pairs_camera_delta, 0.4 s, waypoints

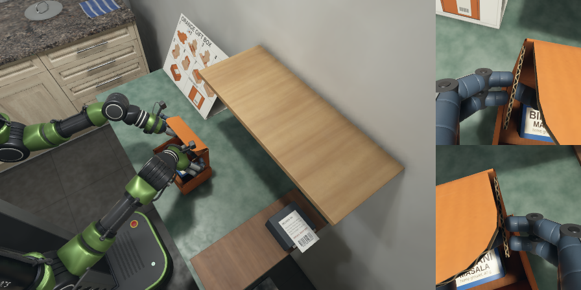R -63 57 876, 59 16 79, 43 77 -47, 0, tips 0 -10 127, 12 4 130, -12 6 128. L -169 -73 959, 47 2 88, 69 62 -39, 0, tips 0 11 127, 12 -3 129, -12 -6 128. Base. Camera 925, 1 -53 -85

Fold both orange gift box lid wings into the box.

R: position x=-26 y=+23 z=+15 rotation rx=+8.0 ry=+9.6 rz=-5.5 thumb thumb_x=+0 thumb_y=+8 thumb_z=-5 index index_x=+0 index_y=-14 index_z=-9 middle middle_x=+0 middle_y=-3 middle_z=-2 | L: position x=-15 y=+29 z=+6 rotation rx=+7.1 ry=+7.7 rz=-6.5 thumb thumb_x=+0 thumb_y=-8 thumb_z=-4 index index_x=+0 index_y=+14 index_z=-10 middle middle_x=+0 middle_y=+2 middle_z=-1
